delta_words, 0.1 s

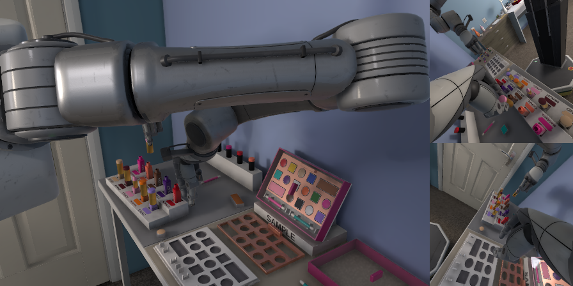R -74 452 757, 0 100 0, -40 0 92, 14, tips 15 30 134, 16 72 136, 7 47 80, -11 43 71. L -211 440 1070, 1 100 2, -35 -2 94, 5, tips 16 -34 134, 17 -64 135, 7 -47 74, -11 -44 65. Camera 614, -1 39 92, 100 3 0

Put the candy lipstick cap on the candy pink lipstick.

R right 0 tipaway 0 close 1t500500500i500499500m500500500r500500500 L left 36 down 21 near 43 tipnear 1 cw 8 close 5t501483495i502516494m500500497r500499498
